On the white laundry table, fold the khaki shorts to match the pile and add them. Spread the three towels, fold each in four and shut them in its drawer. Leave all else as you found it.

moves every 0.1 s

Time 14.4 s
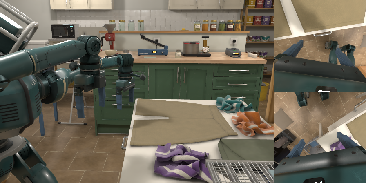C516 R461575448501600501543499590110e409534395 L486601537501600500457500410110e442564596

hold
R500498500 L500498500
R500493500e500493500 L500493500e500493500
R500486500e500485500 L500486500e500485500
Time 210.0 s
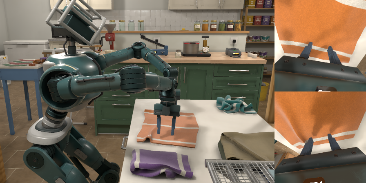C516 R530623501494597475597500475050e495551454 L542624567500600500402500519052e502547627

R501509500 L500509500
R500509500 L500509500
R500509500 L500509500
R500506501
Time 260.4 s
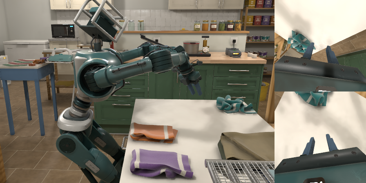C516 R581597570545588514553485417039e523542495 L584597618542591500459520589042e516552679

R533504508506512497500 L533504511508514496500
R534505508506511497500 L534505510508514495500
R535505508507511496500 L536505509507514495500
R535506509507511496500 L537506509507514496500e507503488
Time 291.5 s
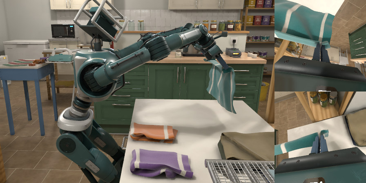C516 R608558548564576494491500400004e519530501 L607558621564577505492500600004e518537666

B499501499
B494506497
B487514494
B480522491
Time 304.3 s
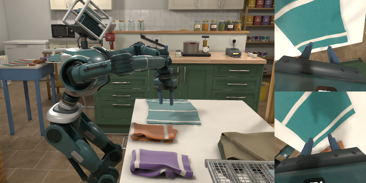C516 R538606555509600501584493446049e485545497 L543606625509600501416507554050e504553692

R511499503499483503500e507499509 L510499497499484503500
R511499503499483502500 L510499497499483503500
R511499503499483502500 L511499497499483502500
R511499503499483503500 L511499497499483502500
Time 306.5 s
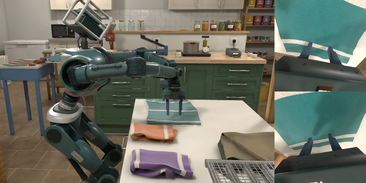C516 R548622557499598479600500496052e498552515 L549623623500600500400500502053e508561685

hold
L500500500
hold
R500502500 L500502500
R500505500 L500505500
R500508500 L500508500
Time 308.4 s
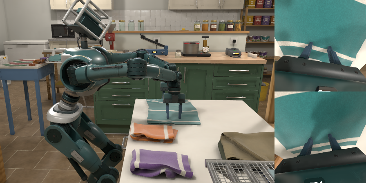C516 R548627557499598479600500496050e499553516 L549627623501600500400501502047e508564685

hold
R500502500500500500497 L500503500500500501497
hold
hold
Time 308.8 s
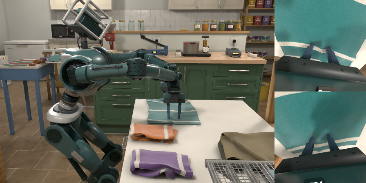C516 R548627557500598480600499496043e499553516 L549627623500600500400500502043e508564685

R500502499500500501496 L500503500500500500496
hold
L499503501500500500497
hold
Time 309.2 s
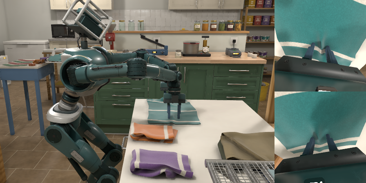C516 R548627557499598480600500496039e499553516 L549627623501600500400501502037e508564685

hold
L500503500
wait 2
L500503501500500501503
hold
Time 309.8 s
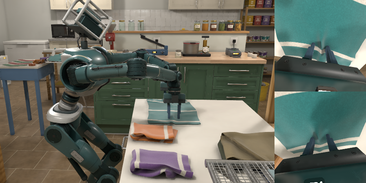C516 R548627557499598480600500496039e499553516 L549627623500600500400500502039e508564685

hold
L500503500500500500497
hold
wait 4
L500503501501500500503
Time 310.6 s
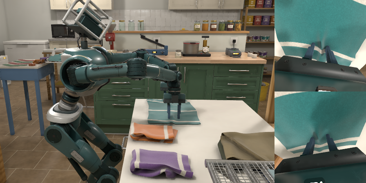C516 R548627557499598480600500496039e499553516 L549627623500600500400500502037e508564685

hold
hold
L499503500500500501497
Le500496499
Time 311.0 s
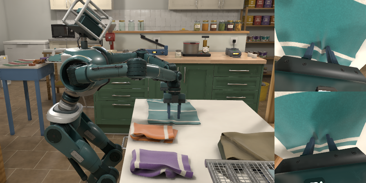C516 R548627557499598480600500496039e499553516 L549627623500600500400500502037e508564685

hold
hold
hold
hold
L500503500500500500503
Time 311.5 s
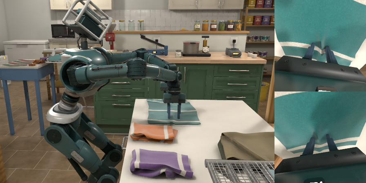C516 R548627557499598480600500496039e499554516 L549627623500600500400500502037e508562684

hold
hold
L500503501500500500497
hold
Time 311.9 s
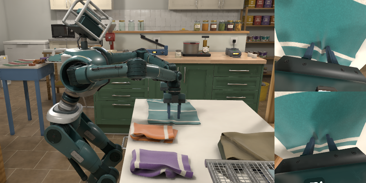C516 R548627557499598480600500496039e499554516 L549627623501600500400501502037e508562685

hold
hold
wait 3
L500503500500500501503
hold
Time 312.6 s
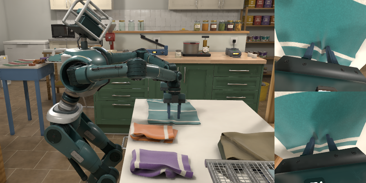C516 R548627557499598480600500496039e499554516 L549627623500600500400500502039e508562685

hold
L500503500501500500497
hold
hold
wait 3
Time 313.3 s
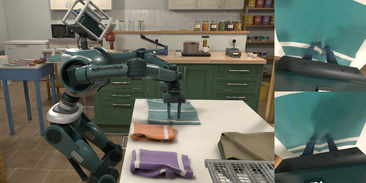C516 R548627557499598480600500496039e499554516 L549627623500600500400500502037e508562684

L500503501500500500503
hold
hold
L500503500500500501497
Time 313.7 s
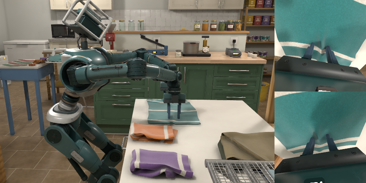C516 R548627557499598480600500496039e499554516 L549627623501600500400501502039e508562685

hold
L499503500500500500490
R499502500500500500493 L499503501500500500496
L500503501
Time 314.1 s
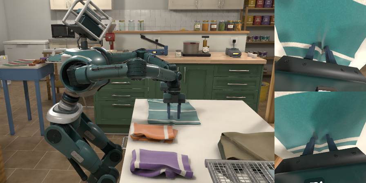C516 R548627557500598480600500496035e499554516 L549627623500600500400500502032e508562685

hold
hold
R500502499499500501494 L500503501500500500493
hold
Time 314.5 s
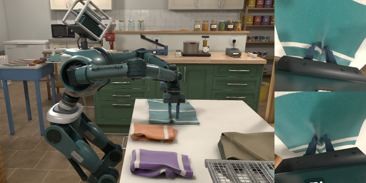C516 R548627557499598479600500496026e499554516 L549627623501600500400501502032e508562685

R500502500500500500497
L500502500501500501504
hold
hold
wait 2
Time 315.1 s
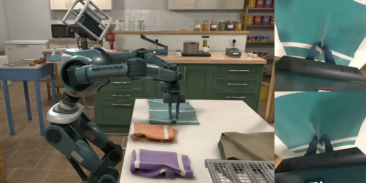C516 R548627557500598479600500496024e499554516 L549627623500600500400500502026e508562684

R500502500500500500503
hold
hold
R500502499500500501497
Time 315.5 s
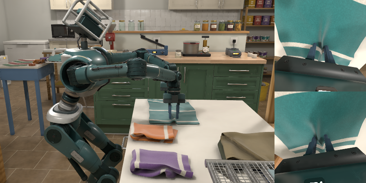C516 R548627557500598479600500496026e499554516 L549627623500600500400500502026e508562684

hold
hold
R500502500
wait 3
R500502500500500500503
hold
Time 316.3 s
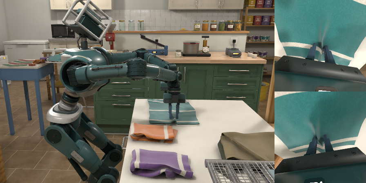C516 R548627557499598479600500496024e499554516 L549627623500600500400500502026e508562684

hold
R500502499500500500497
hold
hold
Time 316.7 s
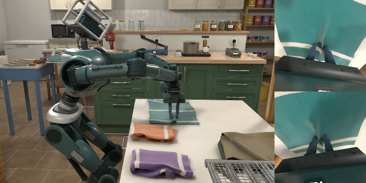C516 R548627557500598479600500496024e499554516 L549627623500600500400500502026e508562684

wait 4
R500502500500500500503
hold
hold
R500502499500500501497
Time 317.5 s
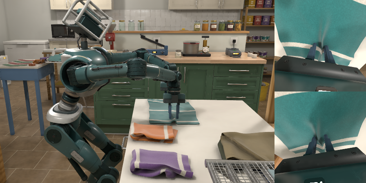C516 R548627557500598479600499496026e499554516 L549627623500600500400500502026e508562684

hold
hold
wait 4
R500502500500500500503
hold
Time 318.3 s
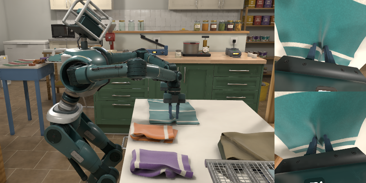C516 R548627557499598479600500496024e499554516 L549627623500600500400500502026e508562684

hold
R500502500500500500497
hold
hold
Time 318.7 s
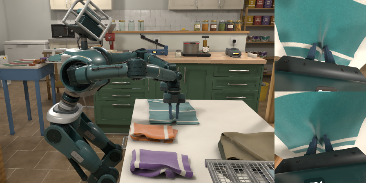C516 R548627557500598479600500496024e499554516 L549627623500600500400500502026e508562684

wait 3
R499502499500500501503
hold
hold
R500502500500500500492 L500503501500500500492
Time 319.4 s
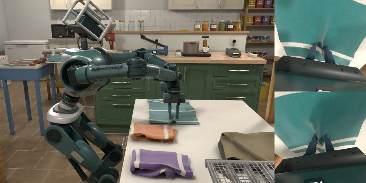C516 R548627557499598479600500496025e499554516 L549627623500600500400500502026e508562684

hold
hold
hold
R500502499500500500494 L500502500500500500494
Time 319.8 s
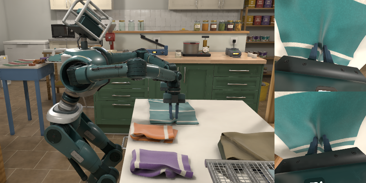C516 R548627557499598479600500496019e499554516 L549627623500600500400500502019e508562685

hold
hold
R500502500500500501495 L500502500500500500495
hold
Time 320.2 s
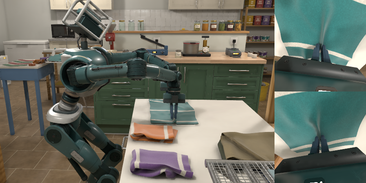C516 R547627557499598479600500496008e499554516 L549627623501600500400501502008e508562685

R500501500500500500500
hold
hold
R501502499500500500495
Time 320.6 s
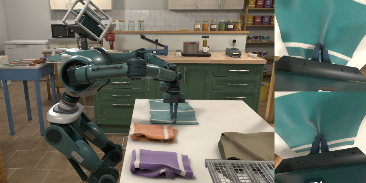C516 R547627557499598479600500496005e499554516 L549627623501600500400501502008e508562685

hold
hold
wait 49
R500491500 L500492501
R500481500 L500481501
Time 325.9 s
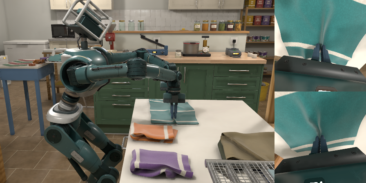C516 R548626557499598479600500496004e499553516 L549626623500600500400500502007e508562685

R500475500500499500500 L500474500500501500495
R500474500 L500472499
R500472500499499500500 L500472500
R500470500 L500470500501500500500
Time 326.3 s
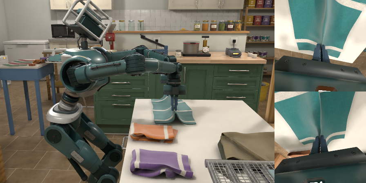C516 R548614557500598479600500497004e497548515 L549614623501600500400501503004e507557685

R500468500498500501500 L500469500
R501469499498500501500 L500468500501500500500e499483496
R501473500498500500500 L500473501e499484496
R501478500498499500500 L499478500501499501500
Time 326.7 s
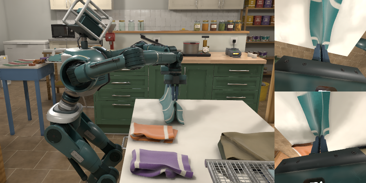C516 R548600557500597477600500497004e496541517 L549601623501600501400501503004e506550684

R504484500497494500500 L496484500501494501500
R508488501495490500500 L493488501502490500500
R512491502494488500500 L489490501502488500500
R515492503495488499500 L485492501501487500500
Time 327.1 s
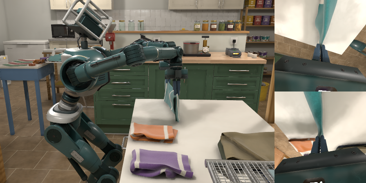C516 R551595557503595470599500510004e497539521 L546595623500600504401500490004e506547684

R516494504495487499500 L484494501501487501500
R517496505495487499500 L484496501502488501500
R516498506497487499500 L484499500501487500500
R515500508499486499500 L485500498500486500500
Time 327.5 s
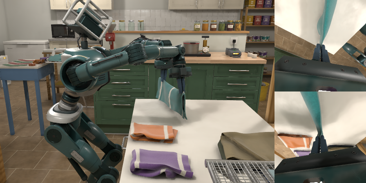C516 R558593560510593466596500529004e498539527 L539593623499600505404500471004e504545686

R514500509500486500500 L485500497500486501500e497494503
R514500510500486500500 L485500497500486501500
R515500511500486500500 L485500496500486500500
R515500512500486500500 L485500495500486500500
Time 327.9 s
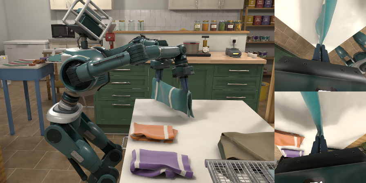C516 R565593564517593468587500549004e500540531 L532593622498600505413500451004e503543688

R515500513500486500500 L485500494500486500500
R514500513500485500500 L486499493500486500500
R513500514500485499500 L487499493500486500500
R512500514500486499500 L488500493500486501500
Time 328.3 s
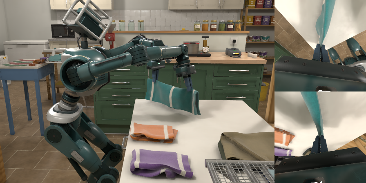C516 R570593569523593472576501564004e501542536 L527593619497600504423500436004e503542688

R510500514500486500500 L489500493500486501500
R509500515500486500500 L490500492500486500500
R508500515501486500500 L492500492500486500500
R508500515501486500500 L493501492500486500500
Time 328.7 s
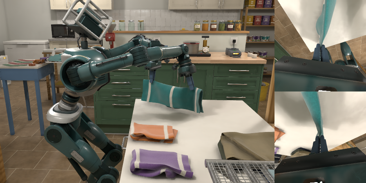C516 R575593576529593479559500581004e502543540 L522593615496600503441500419004e503541686

R508501515500487500500 L493501491500486500500e500493494
R507501516500487500500 L493500491500487500500
R506500516500486500500 L493500490500487500500
R506501516500486500500 L494501490500487500500
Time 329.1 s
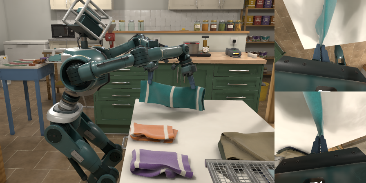C516 R578593583532593485541500591004e503545544 L518593611495600502458500409004e503538683

R506501517500487500500 L494501489500487500500
R505501518500487500500 L494501489500486500500
R504501519500486499500 L496501489500486500500
R504501519500486499500 L497501488500487500500
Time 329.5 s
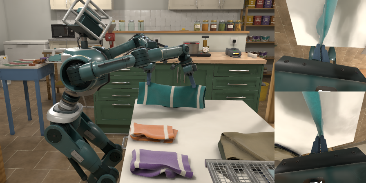C516 R580593591535593492522500598004e503546548 L516594606495600501478500402004e504537679

R503501518500487500500 L497501487500487500500
R502501518501488500500 L497501488500487500500
R501501511500492500500 L499501493500492500500
R500501504500497500500
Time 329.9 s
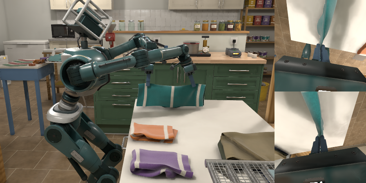C516 R581594598536593498505500600004e503548552 L515594602495600501494500400004e505536675

hold
hold
hold
hold
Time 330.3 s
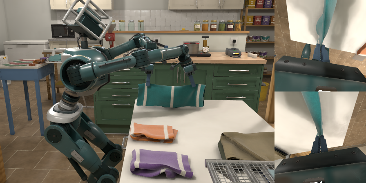C516 R581594598536593498505500600004e503548552 L515594602495600501494500400004e505536675

hold
hold
hold
hold
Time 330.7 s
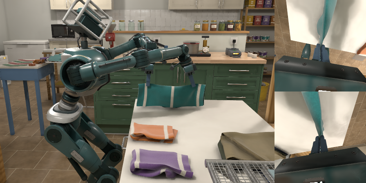C516 R581594598536593498506500600004e503548552 L515594602495600501494500400004e505536675

hold
hold
R501504497501500500500 L499504496501499500500
R502509493503500500500 L499509492503499500500
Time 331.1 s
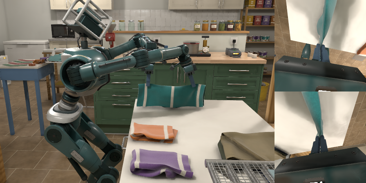C516 R582595598536593498506499600004e504548551 L515595601495600501494501400004e505537674

R502511490504499500500 L500511490504500499500
R502510490504499500500 L500510491503500499500e501498484
R501509490503500500500 L499508490503499500500
R499508489503500500500 L499507489503499500500
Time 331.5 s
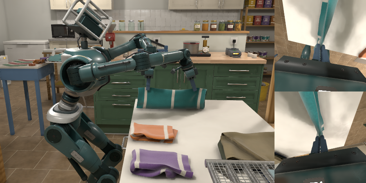C516 R582599594536593503505495600004e504551544 L515599597495600506494505400004e506537667

R500507487504500500500 L499507488504500500500
R500507487504499500500 L500507487504500499500
R499507487504499500500 L500507486503500499500
R499507486504500500500 L499507486503500500500
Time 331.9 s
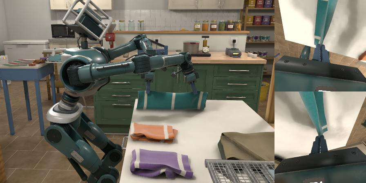C516 R582602588536593508505489599004e504552536 L515602592496599511495511401004e507538658

R500507486504500500500 L499507487504500500500
R499508487503500500500e497501484 L500508487504500499500
R499509487503500500500 L500509486503500499500
R500510487503500500500 L499510487503500500500
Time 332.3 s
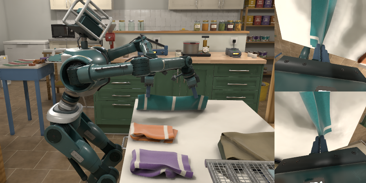C516 R582606581536592513506484599004e503554528 L514606585496599517494516402004e507540649

R499512487503500500500 L499512487503500500500
R499513487503500499500 L499513487503500500500
R499514487503500499500 L499513487503499499500
R499514487503500500500 L500514488502500499500
